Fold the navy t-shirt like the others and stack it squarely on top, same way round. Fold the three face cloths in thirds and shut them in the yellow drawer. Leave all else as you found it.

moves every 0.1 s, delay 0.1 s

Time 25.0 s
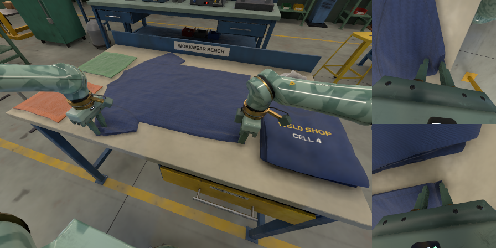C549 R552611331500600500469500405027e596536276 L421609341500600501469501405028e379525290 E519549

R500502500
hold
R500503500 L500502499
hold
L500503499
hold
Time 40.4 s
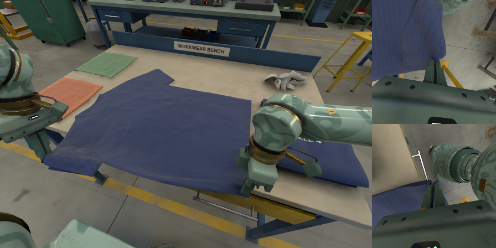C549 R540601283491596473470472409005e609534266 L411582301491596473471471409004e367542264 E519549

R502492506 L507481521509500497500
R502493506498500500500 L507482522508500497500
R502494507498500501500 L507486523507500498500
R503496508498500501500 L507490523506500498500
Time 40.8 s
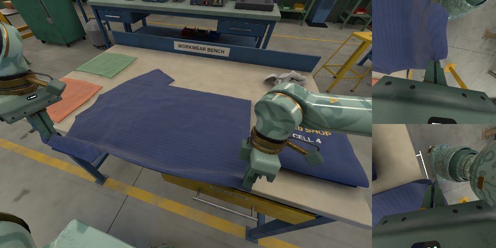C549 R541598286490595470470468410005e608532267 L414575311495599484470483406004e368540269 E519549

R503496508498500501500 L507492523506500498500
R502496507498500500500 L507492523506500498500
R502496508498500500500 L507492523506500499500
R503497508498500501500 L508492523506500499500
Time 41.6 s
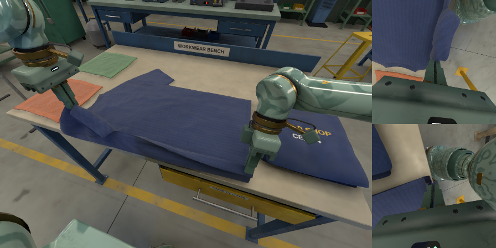C549 R544596294488592463471461413005e606531269 L421570332499600497469497405004e373533281 E519549

R504501510497500501500 L509505529
R503503508497500501500 L508510526
R502504507497500501500 L508512525
R503503508497500501500 L508512525e514492516
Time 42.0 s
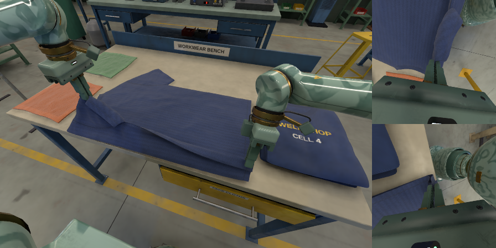C549 R545597298486589457472455415005e603532271 L426574346500600499469499405004e380528291 E519549

R503503508497500500500 L507512525e514490516
R502503507497500500500 L507512524e515491516
R502504506498500501500 L507515522500500501500e516493517
R502505506498500501500 L506518519498500501500e517495517
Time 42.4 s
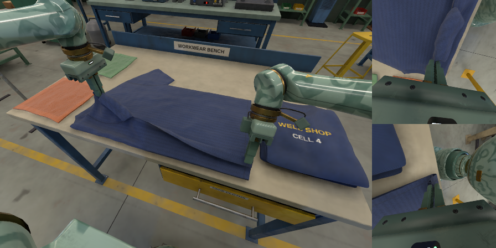C549 R546599302485587453473451417005e600533273 L429580357499600499469499405004e387524299 E519549

R502505506498500501500 L506518518498500501500e520493517
R502506506498500501500 L506519519498500501500e521494519
R502506506498500500500 L506518519498500501500e523497518
R502505505498500500500 L505518518498500501500e523500518
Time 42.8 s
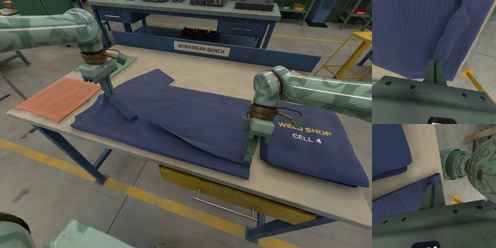C549 R547601305484585450473448419005e597535275 L432588366498600495469494405004e396521307 E519549

R501504504498500501500 L504519515498500501500e521502515
R501505503498500501500 L503520512498500501500e518507513
R501506503498500501500 L503519511498500501500
R501506503 L504519511497500501500
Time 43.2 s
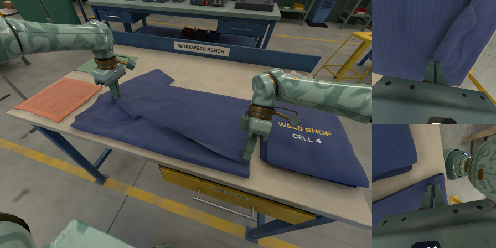C549 R548603306483584448474445421005e595536276 L434596371497600491469490405004e403523312 E519549

R501506503498500500500 L504519511497500501500
R501505502498500500500 L503518509498500501500
L501511505
R500500500
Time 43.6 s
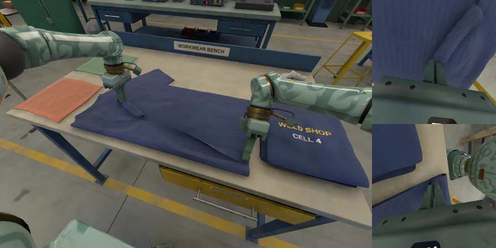C549 R548606307482582446474443422005e592538277 L435605376495599487470486406004e413529318 E519549

hold
L500499500
hold
hold
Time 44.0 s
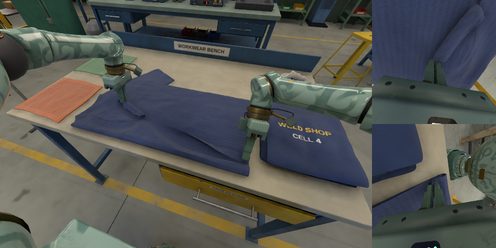C549 R548606308482582446474443422005e592538277 L435604376495599487470486406004e413529318 E519549

hold
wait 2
R501499500500500500504 L500499500500500500510
R501498501501500500512 L500499501501500500514
R501498501 L501499501
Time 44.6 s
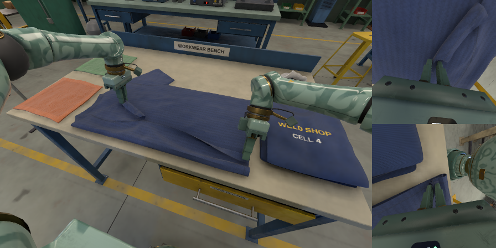C549 R548606308482582446474443422017e592538277 L435604376495599487470486406018e413529318 E519549

R501498501501500500509 L501499501501500499509
R501497502502500500500
R501497503 L500499501
R503498508503500499500 L502498506502500499500
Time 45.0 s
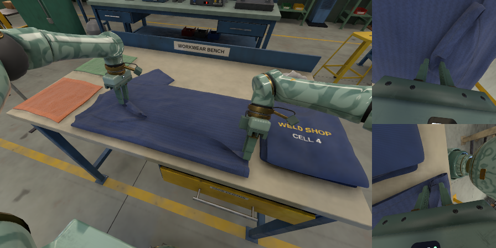C549 R549605309482583448474445421026e593538277 L436604377496599488469488406027e413529318 E519549

R505499514505500498503 L504498511505501499500
R505498516506500498500 L504498513506500499500
R505498517506500498500 L504498513505500498504
R505498517506500498500 L504498513505500498500
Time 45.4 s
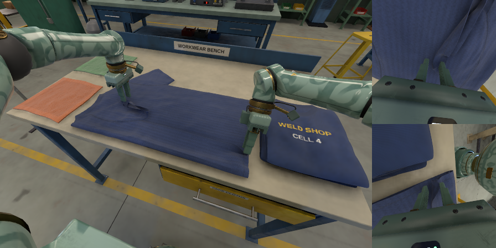C549 R551604315484587454473451417029e591536278 L437604382498600494469494405027e414529319 E519549

R505498516507500498506 L504497513505500498504
R505491514509500497500 L503491510504500499500e504495501
R504483511510500497505 L502484506503500499505e501490499
R503480510511500497500 L502480504503500499500
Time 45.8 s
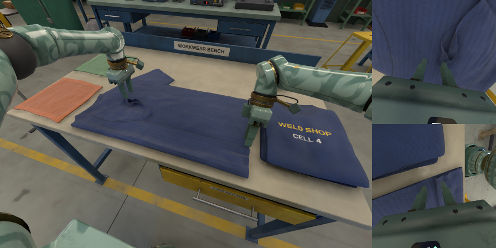C549 R553600322488593466471464411040e591532278 L439600387501600501469501405040e416528319 E519549

R503480510511500496505 L501480503503500499505
R503480510511500496500 L501481504
R504481509510500497500 L501482504502500500500
R502488505506500498500 L502488502
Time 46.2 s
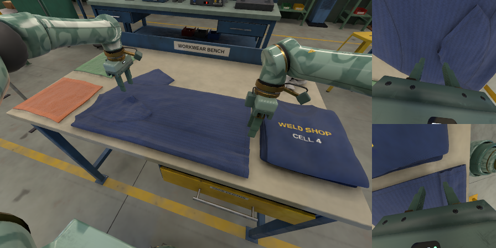C549 R555593327493598480470479407045e594527276 L439593388502600504469504405045e415525319 E519549

R500496501
R500499500
hold
hold
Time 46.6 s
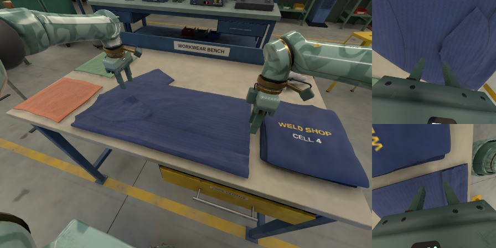C549 R555591327494598483470482406045e595525275 L440591389501600505469505405045e415523318 E519549

hold
hold
R500499499
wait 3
R500500499
L500499498
L500499497 B501502499
L499499496 B502503498
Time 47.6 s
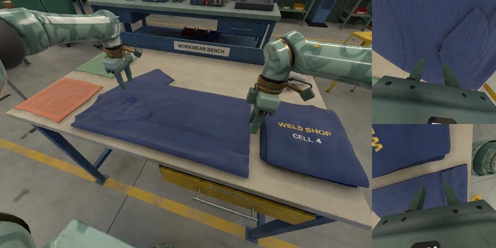C549 R555591327494598483470482406045e595525275 L440591388501600505469505405045e415523318 E519549

L499500496 B502503498
L500500496500499500500 B502503498
L500499494 B503504498
L500499493 B504505497
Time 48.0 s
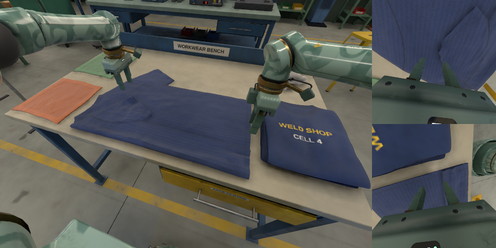C549 R555591327494598483470482406045e595525275 L440591387501600505470505405045e413522318 E519549

L499500493500499499500 B504506496
L500500492 B504507496
L500499490500499500500 B505508496
L500499489 B506508495
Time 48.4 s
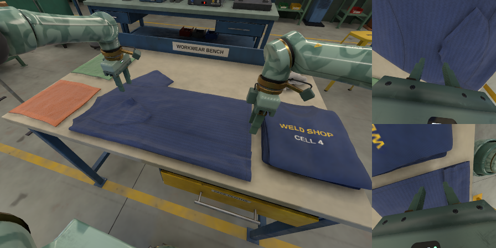C549 R555591327494598483470482406045e595525275 L439591384502600505471506405045e409521316 E519549

L499500490500499500500 B506508495
L500499489 B506509495
L500499487500499500500 B506510494
L499500487 B507510493
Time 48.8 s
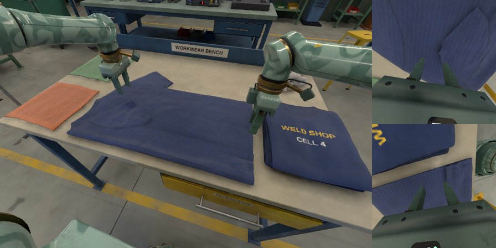C549 R555591327494598483470482406045e595525275 L439591379501600506472506404045e405520313 E519549

L500500487499499500500 B507510494
L501499486499498500500 B507511494
L500499486 B508512493
L500499485500499500500 B508512492
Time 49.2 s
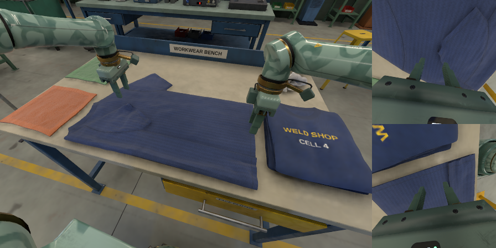C549 R555591327494598483470482406045e595525275 L439591373501600505474505404045e401518311 E519549

L501500485500498500500 B508513492
L501500484 B509513492
L501499484500499499500 B509513492
L501500484500498499500 B509513492
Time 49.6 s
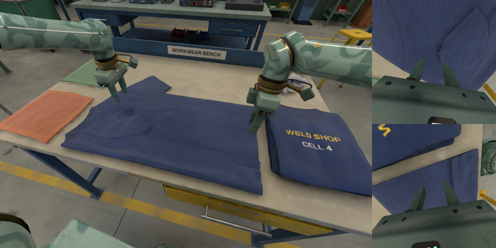C549 R555591327494598483470482406045e595525276 L440591367501600505476505403045e397518308 E519549

L501499483500498500500 B510514492
L501499482 B510514492
L501500483499498500500 B509514492
L501500482 B509514491
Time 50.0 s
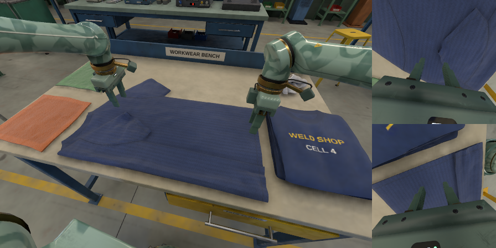C549 R555591327494598483470482406045e595525275 L440591360501600505478506403045e393517304 E519549

L502499482500498500500e490503492 B510514491
L502499483 B510514492
L502500483500498500500 B510515492
L501499483 B509515491
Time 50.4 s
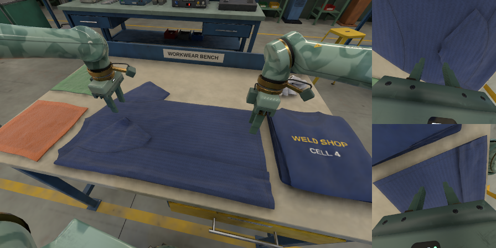C549 R555591327494598483470482406045e594525276 L441591352501600506481506402045e389518301 E519549

L501499483499498500500 B509514491
L503499482 B510514491
L503500483500499500500 B510514492
L502500484500498499500 B509514492
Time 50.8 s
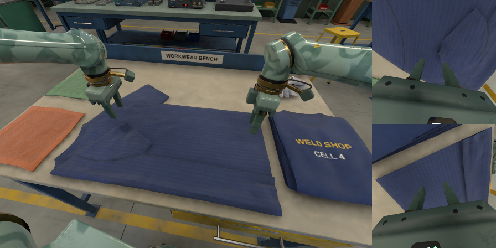C549 R555591327494598483470482406045e595525276 L441591345500600505484505401045e386519298 E519549

L502499483 B509514492
L502499484500498500500 B509513492
L502500485 B509512492
L503499485500499500500 B509512492
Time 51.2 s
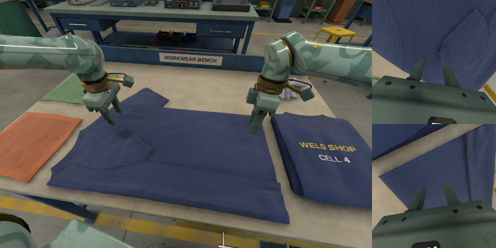C549 R555591327494598483470482406045e595525276 L442591338501600506487506401045e384520295 E519549

L503499485500499500500 B508512493
L502500486500498500500 B508512493
L502499486e496505496 B507512493
L503499487499499500500 B507511493
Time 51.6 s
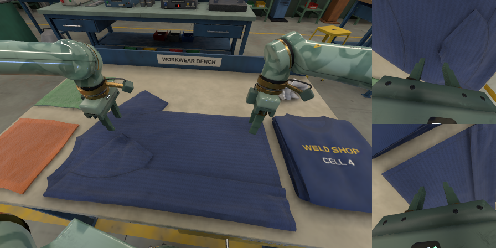C549 R555591327494598483470482406045e595525276 L443591332501600506489506401045e382521293 E519549

L502500487499499500500 B507510494
L502499488500499500500 B507510494
L502499489500499500500 B506510494
L502500490500499500500 B506509495
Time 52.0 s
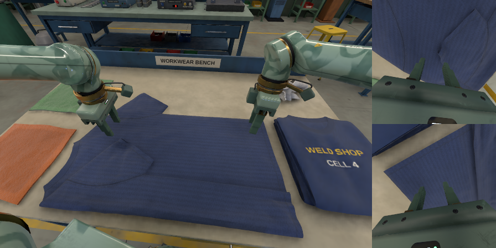C549 R555591327494598483470482406045e595525275 L444591327500600505490505401045e381521291 E519549

L502500489500499500500 B506508495
L502499491500499500500 B505507496
L502499492 B504506496
L501499492500499500500 B504506496
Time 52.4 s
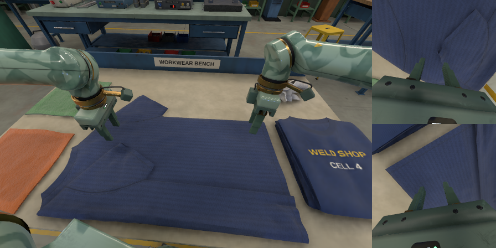C549 R555591327494598483470482406045e595525275 L445591323500600506492506400045e380521290 E519549

L501500493 B504506497
L501500495 B503505497
L501499495 B502504498
L501499495 B502503498
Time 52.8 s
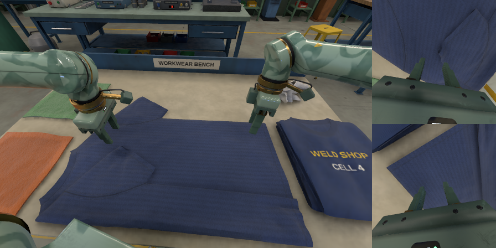C549 R555591327494598483470482406045e595525275 L445591320500600505493505400045e380522289 E519549

L501499496500499500500
B501501499
hold
L500499499
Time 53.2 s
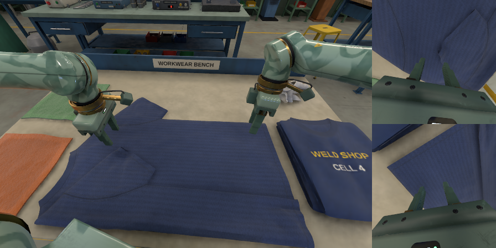C549 R555591327494598483470482406045e595525275 L446591319500600505494505400045e379522289 E519549

hold
hold
hold
L499499501
L497498503501499500500
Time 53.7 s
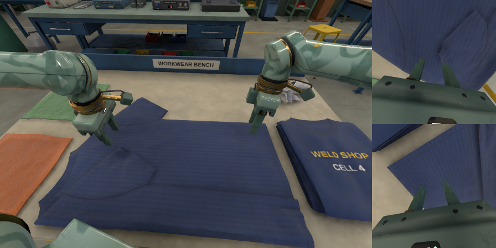C549 R555591327494598483470482406045e595525275 L445590319500600505494505400045e379522289 E519549

L493498507501497500500
L488497511501495500500
L485495514502493500500e493505491
L481494517503492500500e491505488
